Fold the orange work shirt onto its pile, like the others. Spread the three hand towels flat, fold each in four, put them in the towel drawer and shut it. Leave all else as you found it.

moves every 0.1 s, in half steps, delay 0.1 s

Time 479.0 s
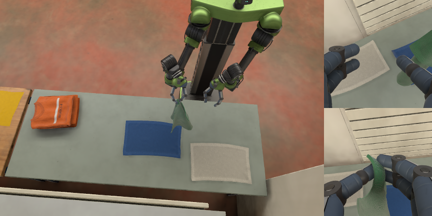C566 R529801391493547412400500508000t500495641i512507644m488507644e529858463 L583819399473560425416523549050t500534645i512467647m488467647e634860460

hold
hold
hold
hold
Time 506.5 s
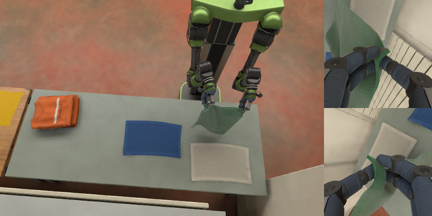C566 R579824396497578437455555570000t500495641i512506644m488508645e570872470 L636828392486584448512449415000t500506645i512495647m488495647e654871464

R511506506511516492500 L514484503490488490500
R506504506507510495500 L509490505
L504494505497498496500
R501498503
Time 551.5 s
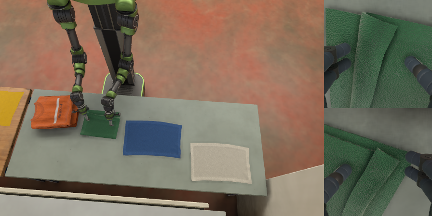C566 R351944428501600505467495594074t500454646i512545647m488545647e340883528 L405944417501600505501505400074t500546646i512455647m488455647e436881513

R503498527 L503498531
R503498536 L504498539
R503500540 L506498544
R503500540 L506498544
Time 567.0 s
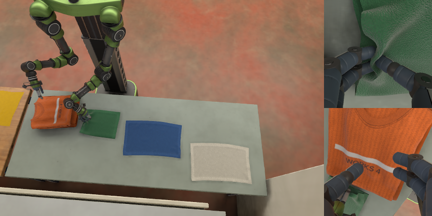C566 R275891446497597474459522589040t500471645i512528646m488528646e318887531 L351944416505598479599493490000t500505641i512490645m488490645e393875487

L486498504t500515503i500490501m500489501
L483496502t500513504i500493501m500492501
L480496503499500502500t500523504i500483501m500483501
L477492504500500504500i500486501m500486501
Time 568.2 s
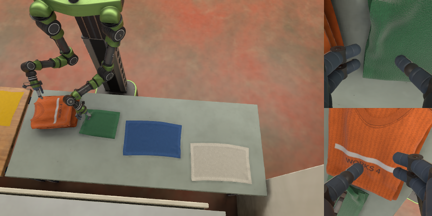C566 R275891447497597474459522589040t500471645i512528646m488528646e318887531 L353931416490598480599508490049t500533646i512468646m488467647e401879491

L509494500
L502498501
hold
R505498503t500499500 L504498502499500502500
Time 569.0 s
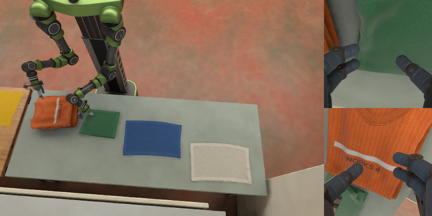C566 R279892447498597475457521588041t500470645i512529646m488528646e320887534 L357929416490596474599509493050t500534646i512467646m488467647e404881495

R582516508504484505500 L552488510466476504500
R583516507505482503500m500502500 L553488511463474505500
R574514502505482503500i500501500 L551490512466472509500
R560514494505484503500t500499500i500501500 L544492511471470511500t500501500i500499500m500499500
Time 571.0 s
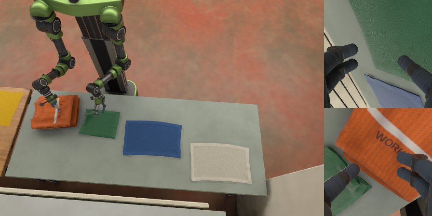C566 R307903423499599484427510567051t500465645i512534646m488534646e314886518 L384925424494573432538564566055t500537646i512465646m488464646e428887521

R552520460506480501500i500501500 L509502512507466529500i500499500
R552520463506480501500i500502500 L509502512508466527500t500501500i500499500
R551520462506480501500t500499500 L508502514510466528500m500499500
R551522462504480502500t500498500i500502500m500502500 L509502512510466528500t500501500i500499500
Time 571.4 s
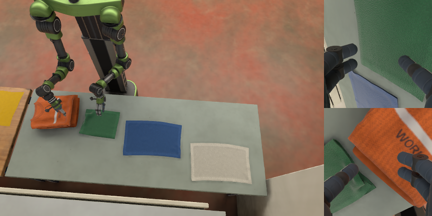C566 R316907415499599488419506558054t500464645i512535646m488535646e314885510 L385925426495576435511565575057t500537646i512464646m488464646e429887523

R551522462504480502500 L509502512509466530500
R552522463504482500500i500502500 L509502512507466529500t500501500i500499500m500499500
R553520461504482500500 L509502512508466527500
R553522461504480500500t500499500m500502500 L509502512508466527500t500501500i500499500m500499500
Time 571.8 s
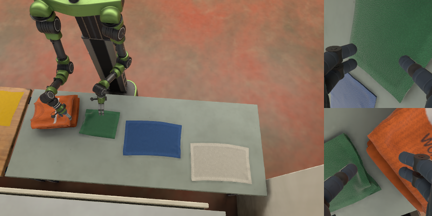C566 R325912408499600491412504548057t500462645i512537646m488536646e315883502 L387926428495578438483561578058t500538646i512463646m488463646e430887526

R552522463506480501500 L509504512510466528500
R553522465506480501500t500498500i500501500 L507504513510466528500t500501500i500499500m500499500
R557522472504484502500 L501506510509464525500
R558522477502486501500i500501500 L497506510511462522500i500499500m500499500
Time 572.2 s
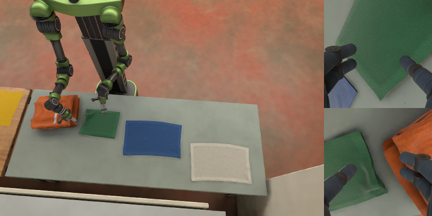C566 R334916401499600495407501537059t500461645i512537646m488538646e317880494 L388927430495581442457551575059t500539646i512463646m488463646e430886529

R561524483500488500500 L493508508512462520500
R561524485501488498500i500501500m500501500 L491508509515462519500t500501500i500498500m500499500
R561526488503488499500 L492510507515462519500
R562524486503488499500t500499500i500501500 L490510506515462519500m500499500
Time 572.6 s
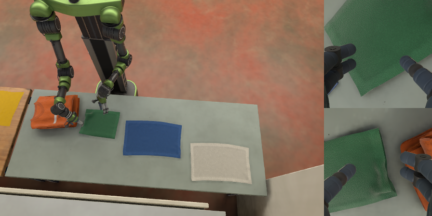C566 R345920398499600496404501530061t500460645i512538646m488538646e321878489 L387928431498585447435538565061t500539646i512462646m488462646e430886529

R564524487500490500500 L492510507513460518500t500501500m500499500
R564524487500490500500i500501500m500501500 L490508506513460518500
R563524489501490498500 L491508509513462518500m500499500
R564524487503488499500t500499500i500501500 L489508508515462519500t500501500m500499500
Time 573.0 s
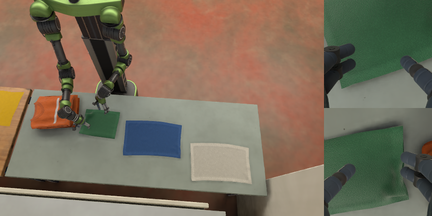C566 R357925395499600497403500523062t500460645i512539646m488539646e325875485 L386930432500589455417525549062t500540646i512461646m488461646e430886529

R564524487503488499500i500501500 L492510507515462519500
R562524486502488501500m500501500 L490510506515462519500t500501500i500499500m500499500
R561524488500490500500i500501500 L490510506513462518500
R561522488501490498500 L489510508513462518500
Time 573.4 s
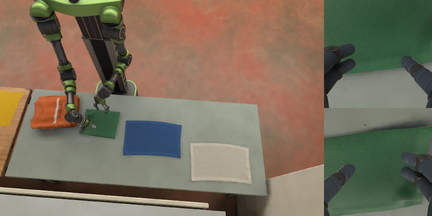C566 R368930392499600499401499516063t500459645i512539646m488539646e330871478 L384932433499593463405511530063t500541646i512461646m488461646e430886530

R552518492501490498500 L492508507510468515500
R540514494 L494504506508476511500
R523508496500496500500 L496502503505486507500
hold
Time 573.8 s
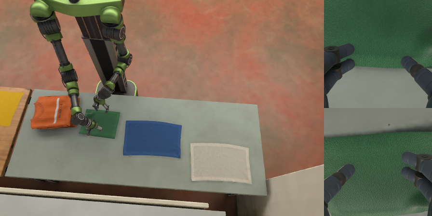C566 R377933390500600500401500511064t500459645i512540646m488540646e334867474 L383934434497595469401501512064t500541646i512460646m488460646e431886531

hold
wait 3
R498498504
R496498503 L496498503
hold
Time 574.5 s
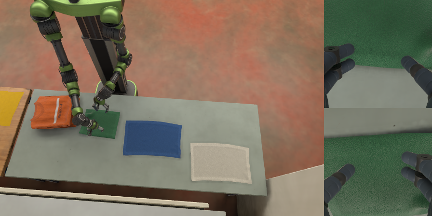C566 R378934390500600500401500510064t500459645i512540646m488540646e334867474 L382934434497595470401500510064t500541646i512460646m488460646e431886531

hold
hold
hold
R498506504 L499506502501500498500
R498514504 L498514499
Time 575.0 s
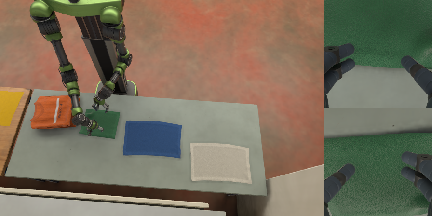C566 R377934390500600500401500510064t500459645i512540646m488540646e334867474 L382934434497595470401500510064t500541646i512460646m488460646e431886530

R496526503 L498526499504500497500
R497534501 L496534498506500497500
R497538501 L496538498507500495500
R497538501 L496538498507500495500
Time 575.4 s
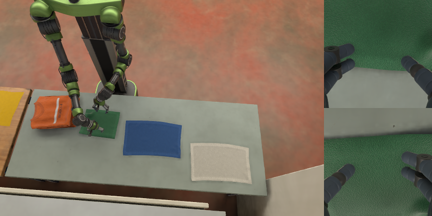C566 R377939390500600500401500510064t500459645i512540646m488540646e334866473 L382939434498596472401501510064t500541646i512460646m488460646e430886528

R496532503 L496532498
R496524503 L496524498504500497500
R498514504
hold
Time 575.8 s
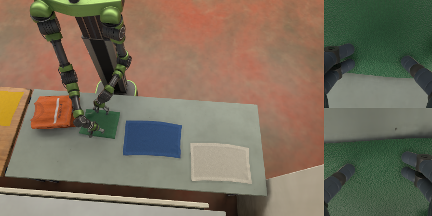C566 R376944390500600500401500510064t500459645i512540646m488540646e335864471 L381945433501597475401503510064t500541646i512460646m488460646e429887526

hold
R499498502
hold
L499500502
R499500502 L499502502
R499504502 L499506502
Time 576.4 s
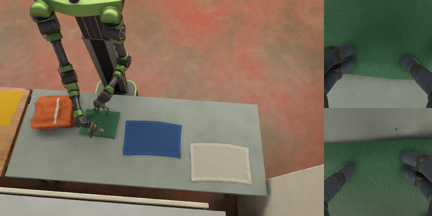C566 R376945390500600500401500510064t500459645i512540646m488540646e335864471 L381945433501597476401503510064t500541646i512460646m488460646e429887526

R499508502 L500508500
R499510502 L500508500
R499510502t500507500i500495500m500495500 L500508500t500493499i500505500m500505500
R499510502t500514498i500489499m500489499 Lt500485498i500511499m500511499
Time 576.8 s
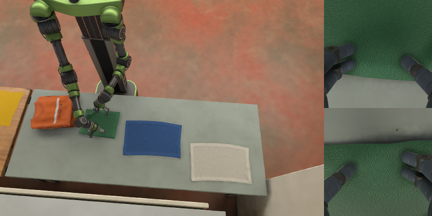C566 R377946390500600500401500510063t500460645i512540646m488540646e335864470 L381946433501597475401503510063t500540645i512461646m488460646e429887525

Rt500519496i500485498m500485498 Lt500480496i500515498m500515498
Rt500514498i500488499m500488499 Lt500485498m500514499
Ri500492500m500492500 Lt500493499i500507500
Rt500501501 L499506502t500498501i500504501m500506501
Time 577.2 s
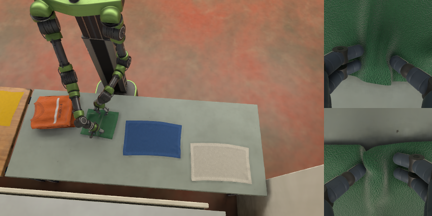C566 R376947389500600500401500510033t500477643i512527645m488527645e335863470 L381946433501597475401504510033t500523643i512474645m488472645e429887525

Lt500501501i500502501
Rt500498502i500499501m500499501 Lt500501501i500501501m500503501
Lt500502501
R500508504t500498501i500500501m500500501 L499506502t500502501i500500501m500502501
Rt500495501i500502501m500502501 Lt500504501i500497500m500500501
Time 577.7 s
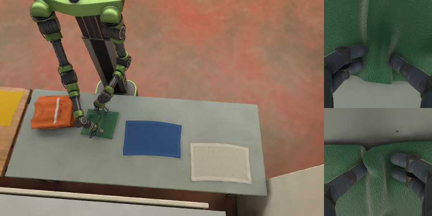C566 R376947390500600500401500510032t500476644i512525646m488526645e335863470 L381946433501597475401504510034t500525644i512475646m488473645e429887525

Rt500491501i500507501m500506501 Lt500508501i500493500m500495501
Rt500489501i500509501m500509501 Lt500511501i500490500m500493501
R497508505t500489501i500510501m500509501 Lt500510501m500492501
R497508505t500491501i500509501m500509501 Lt500509501i500495501m500491502
Rt500492501i500508501m500508501 Lt500507501m500490502
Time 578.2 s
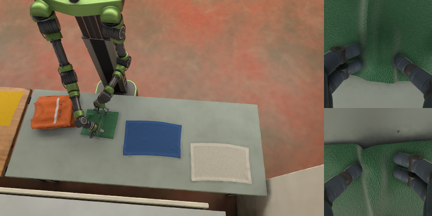C566 R377946389500600500401500510047t500467645i512531646m488531646e335863470 L381946433501597475401504510048t500533645i512467646m488471645e429887525

Ri500508501m500508501 Lt500506501m500490502
Rt500498501i500503501m500503501 Lt500502500m500496501
R497508505t500509499i500494500m500494500 Lt500493499i500505499m500505500
Rt500519496i500485498m500486498 Lt500484497i500512498m500512499
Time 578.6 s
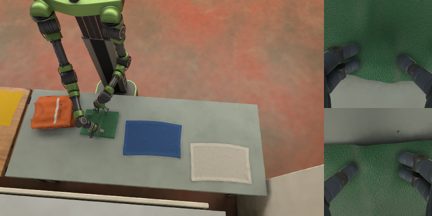C566 R377946389500600500401500510056t500463646i512535646m488535646e335863470 L381946433501597475401503510054t500537645i512465647m488467646e429887525

Rt500528491i500478495m500478495 Lt500476494i500518496m500519497
Rt500525492i500479495m500478495 Lt500475492i500519495m500521495
Rt500515496i500486497m500485497 Lt500484495i500514497m500517497
Rt500503502i500494501m500494501 Lt500495500i500505500m500508500
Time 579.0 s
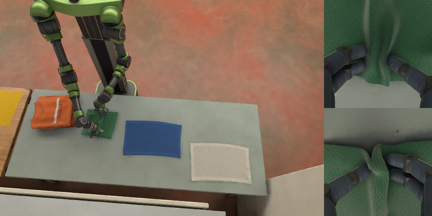C566 R377947390500600500401500510011t500488638i512516643m488516642e335863470 L381947433501597476401504510014t500514640i512483643m488483643e429887525

R498504504t500497504i500498502m500499502 L499504502t500502503i500500502m500502502
R498508504t500496504i500499502m500500502 L499506502t500503503i500499502m500500502
Rt500497503i500500501 Lt500504503i500498502m500499502
R498508504t500497502
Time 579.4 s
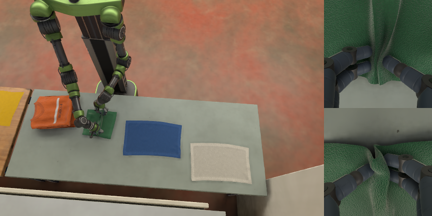C566 R377947390500600500401500510013t500485643i512515645m488515644e335863469 L381946433501597475401504510014t500515642i512484645m488485644e429887525

Rt500496501i500503501m500503501 Lt500505502i500497501m500497502
Rt500491502i500508502m500508502 Lt500508502i500494501m500492503
Rt500488502i500511502m500511502 Lt500510502i500491501m500489503
R497508505t500489502i500511502m500512502 Lt500510502m500488503
